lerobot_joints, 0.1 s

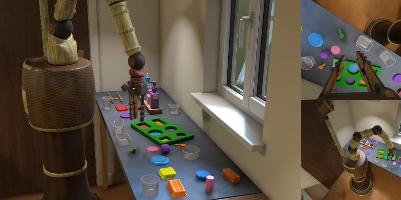R joints 57 24 43 89 2 23 -85, 319 -434 934, 1 1 -100, -45 89 0, 41. Torso joints 394. Camera -248 -2188 1633, 32 89 -32, 94 -34 0
{"j1.pos": 56.8, "j2.pos": 24.4, "j3.pos": 43.1, "j4.pos": 89.0, "j5.pos": 1.7, "j6.pos": 23.3, "j7.pos": -85.2, "grip.pos": 31, "t1.pos": 394.0}

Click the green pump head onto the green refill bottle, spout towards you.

{"j1.pos": 62.3, "j2.pos": 30.7, "j3.pos": 42.1, "j4.pos": 83.1, "j5.pos": 0.4, "j6.pos": 23.6, "j7.pos": -97.8, "grip.pos": 31, "t1.pos": 394.0}
